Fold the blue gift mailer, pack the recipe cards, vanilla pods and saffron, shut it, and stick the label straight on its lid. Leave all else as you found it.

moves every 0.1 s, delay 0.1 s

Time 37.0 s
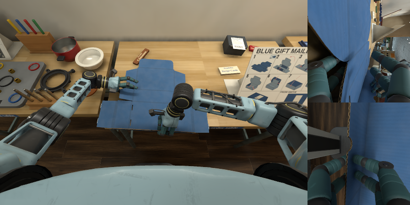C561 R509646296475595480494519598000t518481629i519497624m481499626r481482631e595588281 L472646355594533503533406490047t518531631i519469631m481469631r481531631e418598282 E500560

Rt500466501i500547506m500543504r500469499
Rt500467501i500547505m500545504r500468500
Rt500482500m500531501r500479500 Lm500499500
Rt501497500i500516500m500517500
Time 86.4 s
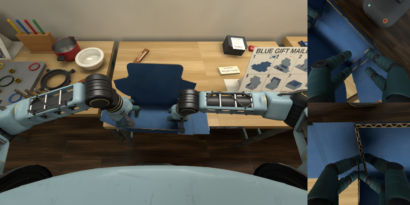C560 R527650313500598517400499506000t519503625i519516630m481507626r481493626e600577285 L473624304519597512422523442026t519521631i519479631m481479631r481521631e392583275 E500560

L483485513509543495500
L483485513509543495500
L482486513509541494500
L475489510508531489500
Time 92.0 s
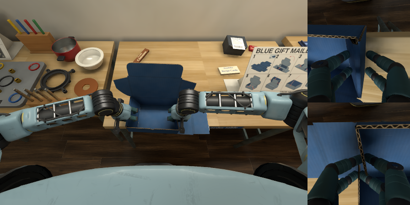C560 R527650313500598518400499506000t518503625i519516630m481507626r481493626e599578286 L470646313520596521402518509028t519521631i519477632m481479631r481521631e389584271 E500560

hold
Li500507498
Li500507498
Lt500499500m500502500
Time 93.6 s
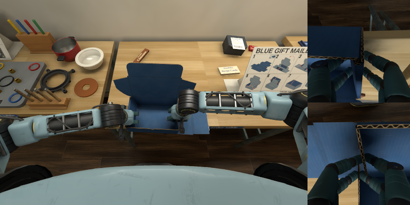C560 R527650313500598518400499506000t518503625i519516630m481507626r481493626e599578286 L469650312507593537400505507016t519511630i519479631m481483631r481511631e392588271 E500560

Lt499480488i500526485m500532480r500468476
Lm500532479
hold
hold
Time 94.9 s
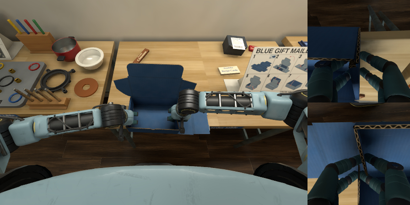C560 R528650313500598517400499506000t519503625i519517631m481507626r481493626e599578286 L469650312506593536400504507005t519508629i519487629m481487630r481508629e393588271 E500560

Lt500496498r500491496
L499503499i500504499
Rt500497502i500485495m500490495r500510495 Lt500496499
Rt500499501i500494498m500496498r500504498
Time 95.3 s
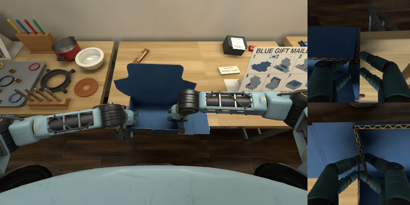C560 R528650313500598517400499506000t518502625i519516630m481507626r481493626e599578286 L469650312506593536400504507005t519508629i519486629m481487630r481508629e393588271 E500560

R500502499t500500499i500501500m500501500r500499500 Li500503499m500510496r500492496
Rt500500498i500505500m500503500r500497500
R500499500t500498499i500506500m500505500r500495500
R499481500501500502500t500484503i500509500m500512502r500488502
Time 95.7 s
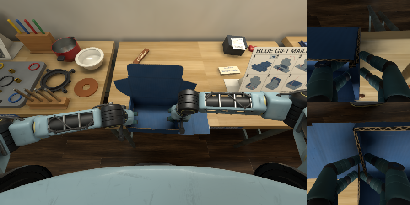C561 R528651312501599517400500506003t518500625i519519630m481510627r481490626e599578285 L469650312506593536400504507005t519508629i519486629m481487630r481508629e393588271 E500560

R496460500503499506500t500480505i500506501m500511504r500488504
R487448501503498510500t500484505i500501501m500507504r500493504
R476448504503497513500i500497501m500504503r500497503
R461462509501497517500t500497501i500497500
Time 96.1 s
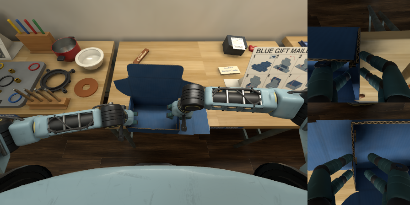C560 R524637313492598520400491504027t518481630i519523631m481520630r481480630e602573285 L469650312506593536400504507005t519508629i519486629m481487630r481508629e393588271 E500560

R448476513499497519500r500499501
R439487515498497521500e478508515
R435491516498497522500e474510516
R434493517498497523500
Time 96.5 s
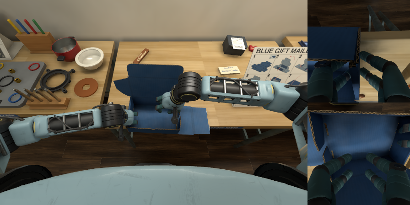C561 R509631317474595518404473502026t518479631i519522631m481521631r481479631e598574288 L469650312506593536400504507005t519508629i519486629m481487630r481508629e393588271 E500560

R434494516498497523500
R435494517498497523500
R435495516499497523500
R436503515499498519500
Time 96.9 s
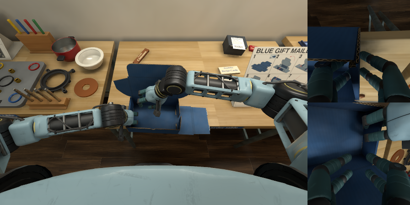C561 R488629322452586514413451500026t518479631i519522631m481521631r481479631e589578293 L469650312506593536400504507005t519508629i519486629m481487630r481508629e393588271 E500560

R439513513500499514500
R455517509
R474517504
R490513501
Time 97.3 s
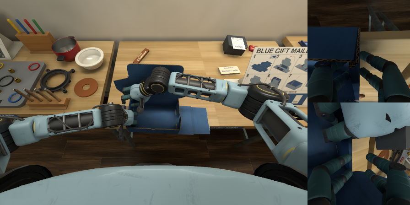C561 R470632326440579513420439499026t518479631i519522631m481521631r481479631e576584295 L469650312506593536400504507005t519508629i519486629m481487630r481508629e393588271 E500560

R498512500
R500511499t500498501
R500511499t500495502
R500511499
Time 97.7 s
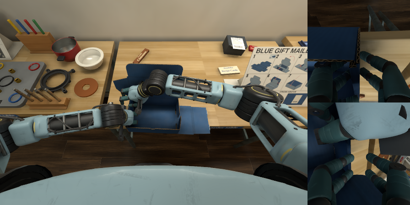C560 R468635327439578513421439499021t518485629i519522631m481521631r481481631e574586295 L468650312506593536400504507005t519508629i519486629m481487630r481508629e393588271 E500560

R500512499t501490504r500496501
Rt501488504
R500509499t501485505r500493502 Li499503499m499509496r499492496
R501497499t501483505r500492502
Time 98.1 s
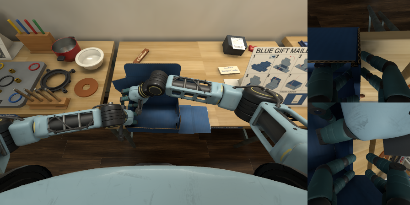C560 R468636327439578513421439499018t518488628i519522631m481521631r481484630e574586295 L468650312506593536400503507005t519508629i519486629m481487630r481509629e393588271 E500560

R505485498t501481505r500491502
R520477495t501480505r500491502e522487500
R540474491t500484503r500498500 Li499503499m499510496r499493497
R557476485t499500500r500502500
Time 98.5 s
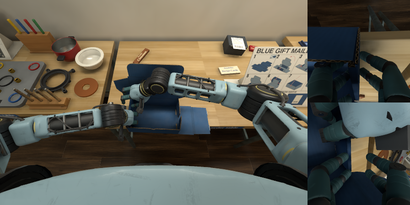C561 R472631326439578513421439499035t519470633i519522631m481521631r481476632e576585294 L469650312506593536400504507006t519507629i519486629m481486630r481508628e393589271 E500560

R566481480500499501500t499509498 Li499504499m499511496r499493498
R568487477t500510498
R568490475499498501500
R568492474499498501500t500503499 Li499504499m499510496r499493497
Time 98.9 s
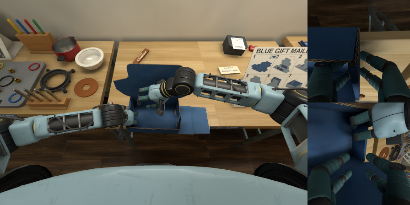C561 R494625320438577513422438498028t519477632i519522631m481521631r481478632e599579285 L469650312506593536400504507006t519508629i519486629m481487630r481508629e393588271 E500560

R569492474499498502500
R569492473
R567492474499499502500
R549493480
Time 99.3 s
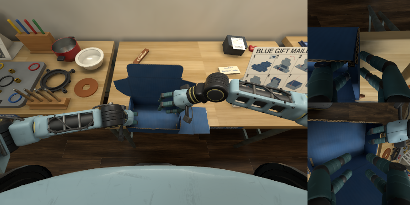C561 R513623313437576512423436497027t519479631i519522631m481521631r481478632e613573272 L469650312506593536400504507006t519508629i519486629m481487630r481508629e393588271 E500560

R529496488 Lt501497498i499504498m499510496r499493497
Li499504498m499510496r499493497
Li499504499m499510496r499493497
Lt500497499i499504499m499510496r499493497
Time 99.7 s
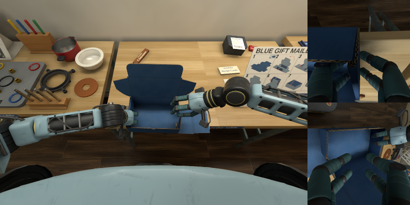C560 R522621309436576512424436498027t519479631i519522631m481521631r481478632e620566261 L469650312506593536400504507006t519508629i519486629m481487630r481508629e393589271 E500560

Li499504499m499510496r499493497
Li499504499m499510496r499493497
Li499504499m499510496r499493497
R500499498 Li499504499m499510496r499493497
Li499504499m499510496r499493497
Li499504499m499510496r499493497
Li499504499m499510496r499493497
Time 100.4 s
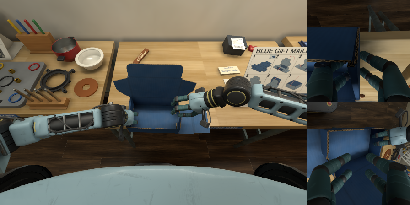C560 R523621309436576512423436497027t519479631i519522631m481521631r481478632e621565261 L469650312506593536400504507006t519508629i519486629m481487630r481508629e393589271 E500560

R500500499 Li499504498m499510496r499493497
Li499504498m499510496r499493497
Li499504499m499511496r499493497
Lt500492497i499512496m499518492r499486493
Re499507498 Lt500484491i499524488m499529483r499474484
Re499514494 Lt500480487i499531481m499535476r499468477
Re497521491 Li499530482m499535476r499469478
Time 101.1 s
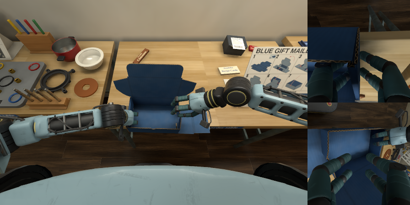C560 R523621308436576512423436497027t519479631i519522631m481521631r481478632e621566260 L469650312506593536400504507003t519507628i519487629m481488629r481507629e393589271 E500560

Re496525489 Lt500481489i499530482m499535476r499469478
Re494528488 Li499530482m499535476r499469478
Re492531487 Li499530482m499535476r499469478
Re489535485
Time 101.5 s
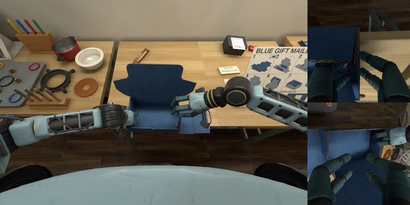C560 R523621308436576511424436497027t519479631i519522631m481521631r481478632e619575256 L469651312506593536400504507003t519506628i519487629m481488629r481507628e393589271 E500560

Re486539483
Re481543481
Re475547480
Re468550478
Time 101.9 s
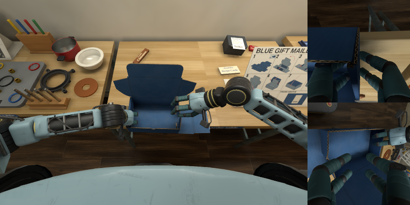C560 R523621308436576511424436497027t519479631i519522631m481521631r481478632e616584252 L469650312506593536400504507003t519506628i519487629m481488629r481507628e393589271 E500560

Rt500499500i500501500m500502500r500499500e461552478 Lt500482490i499529483m499534477r499471479
R507502495500502500500t500492500i500508500m500509500r500492500e469539472 Lt500491495i499515493m500518491r500485491
R518506489499505501500e486518463 L498501499t500501500i500499500m500499500r500501500
R529509484498508502500 Lt500502500i500498500m500498500r500502500
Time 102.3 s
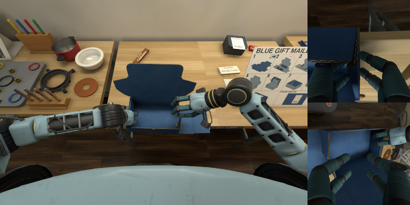C561 R524621308435575512424435498034t519475631i519525631m481525631r481475632e606599245 L469650312506593536400504507004t519507628i519487629m481487629r481507628e393588271 E500560

R535511480497510503500t500497500 L498500499t500504500i500496500m500496500r500504500
R537511479497510503500 L500486498498500501500t500510501i500493500m500493500r500510501
R537512479497510503500 L501464498496499500500t500511502i500491501m500492501r500511502
R536512479497511503500 L509449499493498501500i500494501m500495501
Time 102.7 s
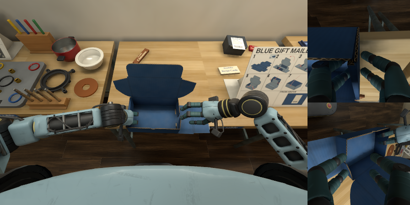C560 R535625302434574516427433508043t519470631i519529631m481530631r481471632e607597229 L468649312505594535400503507016t519514629i519481629m481482630r481513629e392588271 E500560

R536514479497511504500e491487447 L518446500490498501500t500505501i500500501m500499501
R535516478498512504500e484489448 L535458504487499502500t500502501i500502501r500503501
R533519478498512504500e479491449 L550475508485499503500
R529523478499513504500 L553499511483500504500
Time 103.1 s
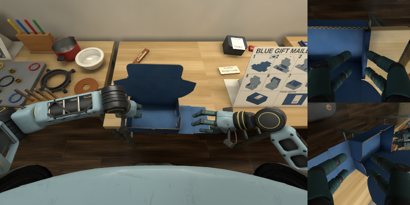C560 R548630295433571523432429520043t519470631i519529631m481530631r481471632e604592209 L477633313503597523400503504025t519520631i519479631m481479631r481520631e402587282 E500560

R525527478499514505500 L544524513483500503500t500501500
R519532478501516505500 L528543513485500502500
R513536479502517505500 L513555512487500501500
R507538482504519506500 L504555508491500500500
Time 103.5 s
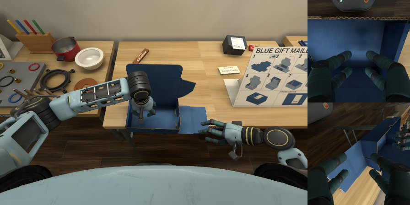C561 R554638290434567533440426529043t519470631i519529631m481530631r481471632e596590197 L488641316500600506400500503026t519521631i519479631m481479631r481521631e414590288 E500560

R503539486505520507500 L500548505
R500538492506522508500 L499537502
R497538496507523510500 L498528501500500499500
R495529506507520508500 L499518499
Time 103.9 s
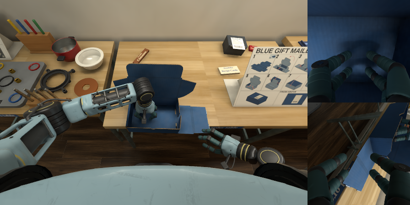C560 R556650286437559551453420537043t519470631i519529631m481530631r481470632e584590188 L489656318500600500400500504026t519521631i519479631m481479631r481521631e420594287 E500560

R494517517 L498514498
R493506527 Li500501500m500501500r500499500
R493500533 Lt500496500i500506499m500506499r500494499
R495493529499499499500 Lt500493499i500512497m500512497r500488497
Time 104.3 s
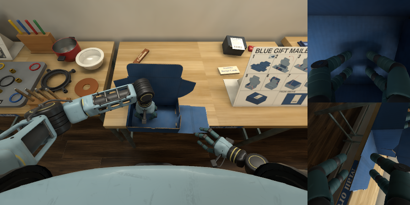C560 R554656293442553562464415538043t519470631i519529631m481530631r481470632e575595189 L489656319500600501400500503026t519522630i519480630m481480630r481521630e420595288 E500560

R497485519498495499500 Lt500488497i500518494m500518494r500481494
R497474511498492498500 L498513499
R496465507497488497500 Lt500491498i500507497m500508497r500493497
R492462506496486496500r500500499 Lt500504504i500485505m500486505r500514505
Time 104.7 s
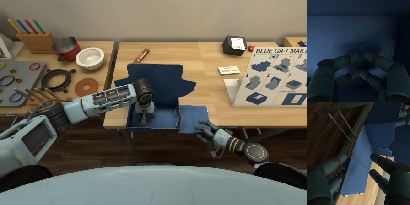C560 R553649298439555557459417537043t519470631i519529631m481530631r481470632e582597194 L489657319499600499400499504004t519516628i519496625m481493626r481507626e421595288 E500560

R489463505496485495500 Lt500506505
R486465504496485494500 Lt500507505m500485504r500513504
R483467504496485494500r500503499 Lt500506504i500491503m500487504r500511503
R478468504495485494500 Li500492502m500488503r500510502
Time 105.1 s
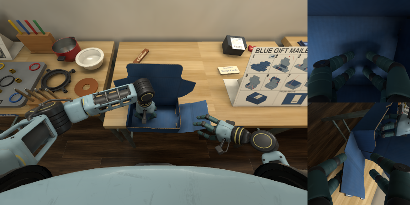C560 R549639299435560546450420534043t519470631i519529631m481530631r481467631e588597198 L489656319499600500400499504021t519520631i519484630m481484629r481517630e420595288 E500560

R473471505495484494500r500504500 Li500492502
R470474505494482494500r500505500e525509544 Lm500489502r500507501
R468476505494481494500 Li500493502r500506501
R468480505495481494500 Lm500490502
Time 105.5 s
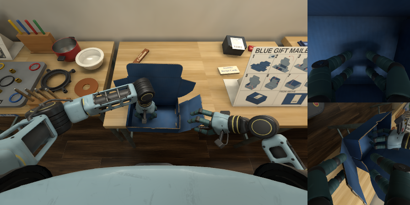C560 R540629300432568528438427528043t519470631i519529631m481530631r481469631e599599213 L489656319499600500400499504024t519521631i519480630m481480630r481523631e420595288 E500560

R469484505496483494500r500504500 Li500493502r500503501
R470488504498484493500 Lt500505502
R470491501499485493500 Li500493502r500502502
R465494499500486493500 Lm500492503
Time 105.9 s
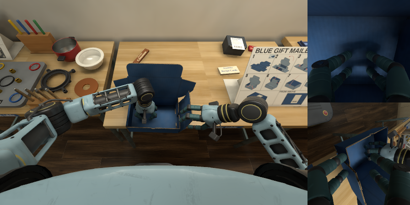C560 R530625300434574513428433518043t519470631i519529631m481530631r481471631e603601229 L489656319499600500400499504024t519521631i519480631m481478631r481524631e420595288 E500560

R458498499501488493500r500503499 Li500492502r500501502
R454507500502490494500 Lr500500501
R455518501501492496500r500502499
R464520501501494498500 Lr500499500
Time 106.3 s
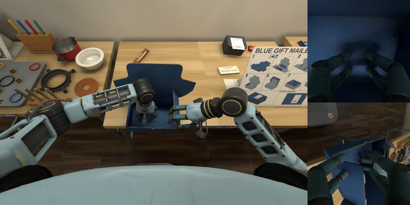C560 R519626300438578507422438509043t519470631i519529631m481530631r481469631e600604239 L489656319499600500400499503026t519521632i519479631m481478631r481524632e420595288 E500560

R477515501500496500500
R498499504501497500500 Lt500505501r500498500
R520482508503498501500e511492499 Lm500493502
R536469513505498500500r500499501e521485499 Lr500497500
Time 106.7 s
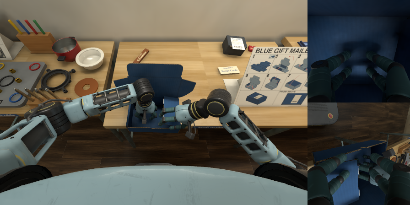C560 R513629300439579505421439505043t519470631i519529631m481530631r481474630e596608244 L489656319500600500400500503026t519521631i519478631m481478631r481523631e420595288 E500560

R544462516507497500500r500497501e524481499
R546460517505498496500r500497501 Lr500496500
R547459519501499491500r500498501 Lt500506501i500495501
R538468515498500489500
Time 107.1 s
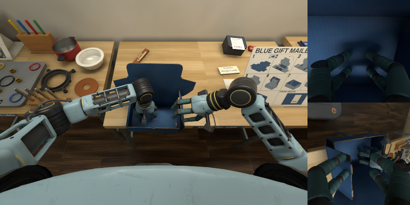C560 R528616305441580508419441499044t519470631i519529631m481530631r481471631e604601246 L489656319500600501400500503026t519521631i519478631m481478631r481523631e420595288 E500560

R525480510r500499500 Lm500494502r500495500
Li500495502
Lr500494500
R501499502
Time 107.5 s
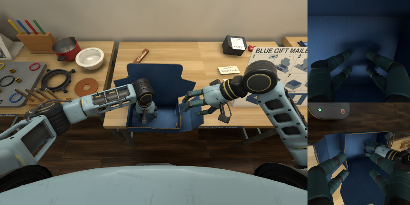C560 R535611307447585507415447500044t519470631i519529631m481530631r481470631e607598250 L489656319500600501400500503027t519522631i519478631m481478631r481523631e420595288 E500560

Li500496502m500495502r500493500
R504501502500499501500t500505500i500495500m500495500r500505500 Lm500495501
R521507503501499504500
R539514505503499507500t500505500i500495500m500495500r500505500e509496460 Lr500492499
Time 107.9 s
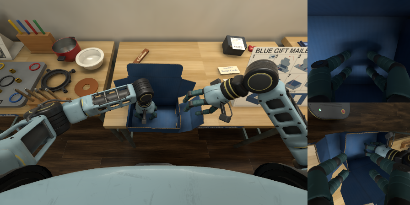C560 R535611307447584507416446500040t519472631i519528631m481528631r481472631e607597250 L489656319500600501400500503028t519523631i519478631m481478632r481523632e420595288 E500560

R554519506504499510500t500505500i500495500m500495500r500505500e506497450 Lt500503501m500496501
R560521506505499510500t500503499i500495499m500495499r500505499e500500452 Li500497501r500492499
R562522506505499511500t500512496i500481494m500481494r500519494 Lr500491499
R560524506505499510500t500505499i500492498m500492498r500508498 Lt500502501m500497501
